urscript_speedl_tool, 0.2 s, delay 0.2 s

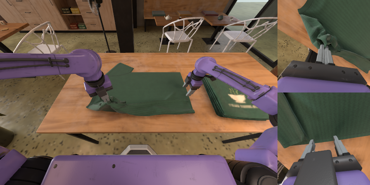R 332 506 384, 0 100 0, 0 0 100, 65. L -163 389 244, 0 100 0, 88 0 47, 3. Base. Head 0 54. Camera 541, 0 81 58, 100 0 0

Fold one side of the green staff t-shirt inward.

speedl(in_tool([0.000, 0.000, 0.000, 0.00, 0.00, 0.00]), a=5) # right
rq_move(80) # right
speedl(in_tool([-0.028, -0.015, 0.030, 0.00, 0.00, 0.00]), a=5) # left
rq_move(255) # left
set_base([0.000, 0.000, 0.00])
set_head([0.00, 0.00])
